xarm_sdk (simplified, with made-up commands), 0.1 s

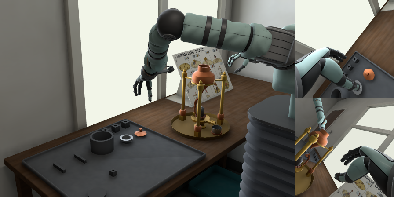R 440 -250 242, 34 61 -72, 47 55 69, 33, tips 13 17 104, 20 61 105, 5 62 105. L 555 262 201, -1 0 -100, -99 15 1, 72, tips 13 3 104, 20 -81 105, 5 -81 105. Base. Camera -377 1195 698, 65 -67 -36, -72 -70 0
right.set_servo_cartesian([440.3, -249.6, 242.0, 135.9, -5.6, 145.2])
right.set_gripper_position(343)
right.move_thumb(12.6, 16.6, 104.4)
right.move_index(20.4, 61.4, 105.1)
right.move_middle(5.4, 62.1, 105.0)
left.set_servo_cartesian([555.5, 262.0, 201.2, 179.6, -0.2, -98.6])
left.set_gripper_position(759)
left.move_thumb(13.0, 3.2, 104.5)
left.move_index(20.4, -81.3, 105.3)
left.move_middle(5.1, -81.4, 105.3)
base.move(0.0, 0.0, 0.0)

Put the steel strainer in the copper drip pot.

right.set_servo_cartesian([440.4, -249.5, 241.9, 136.0, -5.6, 145.2])
right.set_gripper_position(347)
right.move_thumb(12.8, 16.7, 104.4)
right.move_index(20.9, 61.7, 105.1)
left.set_servo_cartesian([562.9, 286.4, 153.8, 180.0, 0.0, -96.1])
left.set_gripper_position(760)
left.move_thumb(13.2, 3.2, 104.5)
left.move_index(20.4, -81.4, 105.3)
left.move_middle(5.0, -81.6, 105.3)
